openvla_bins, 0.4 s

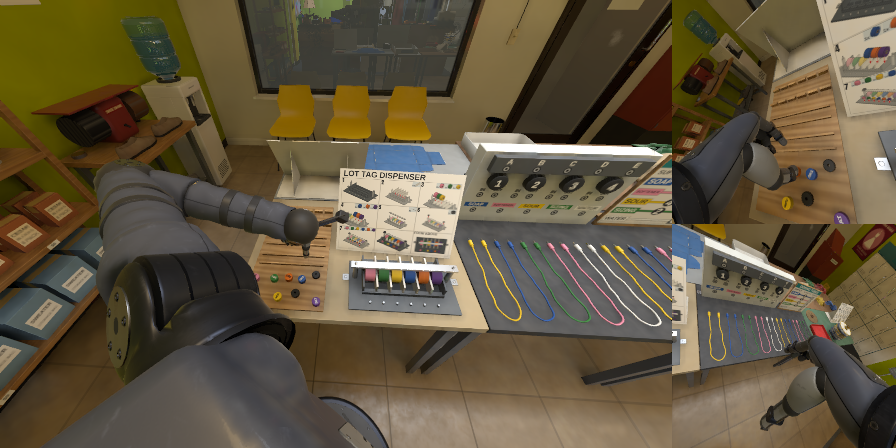R 524 73 176, 0 70 71, 72 -49 49, 96, tips 15 -12 123, 21 106 124, 4 106 125, -13 107 122, -28 104 102. L -97 70 660, 0 70 71, 39 65 -65, 21, tips 15 -22 125, 15 -72 126, 6 -44 75, -10 -40 66, -21 -39 60. Base. Head 46 45. Camera 681, 0 -70 -71

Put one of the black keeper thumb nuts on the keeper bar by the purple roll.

128 128 128 128 128 128 255 128 128 128 128 128 128 128 128 128 128 128 128 128 128 128 130 133 130 126 128 124 56 128 128 128 128 128 128 128 128 128 128 128 128 128 128 128 128 128 128 128 128
